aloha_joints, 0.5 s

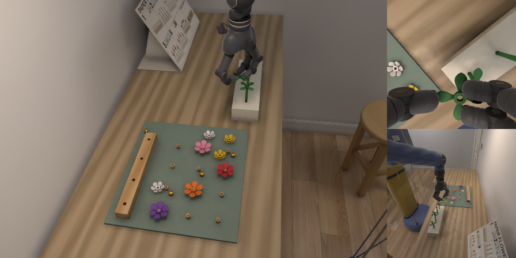R joints 93 44 -115 113 -69 -7 -83, 663 -253 172, -1 -1 -100, -50 -87 1, 23, tips 0 -25 159, 15 20 160, -15 20 160. Torso joints 900. Base. Camera 427 575 817, 31 -63 -71, -92 -39 -6
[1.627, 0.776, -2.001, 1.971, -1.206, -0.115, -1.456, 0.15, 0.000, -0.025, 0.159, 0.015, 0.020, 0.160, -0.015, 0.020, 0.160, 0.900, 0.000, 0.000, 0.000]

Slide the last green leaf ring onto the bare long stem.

[1.669, 0.929, -2.019, 1.990, -1.229, -0.089, -1.517, 0.05, 0.000, -0.022, 0.157, 0.015, 0.017, 0.159, -0.015, 0.018, 0.159, 0.899, 0.000, 0.000, 0.000]
